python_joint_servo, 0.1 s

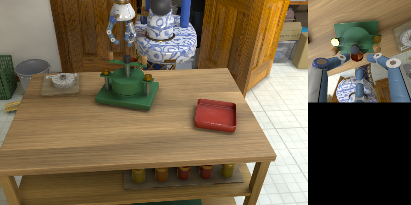R joints 13 21 -14 84 5 76 115, 495 -188 249, 0 0 -100, -79 -62 0, 41, tips 0 -32 146, 23 13 146, -23 13 146. Torso joints 523. Base. Camera 1601 -176 761, -80 8 -59, 8 100 2
arm.servo_j([0.233, 0.366, -0.237, 1.463, 0.088, 1.328, 2.000])
arm.gripper.move(0.041)
arm.move_thumb(0.000, -0.032, 0.146)
arm.move_index(0.023, 0.013, 0.146)
arm.move_middle(-0.023, 0.013, 0.146)
torso.move(0.523)
base.move(0.000, 0.000, 0.000)

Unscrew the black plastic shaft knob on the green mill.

arm.servo_j([0.161, 0.396, -0.311, 1.459, 0.124, 1.307, 2.440])
arm.gripper.move(0.043)
arm.move_thumb(0.000, -0.031, 0.146)
arm.move_index(0.026, 0.014, 0.146)
arm.move_middle(-0.026, 0.014, 0.146)
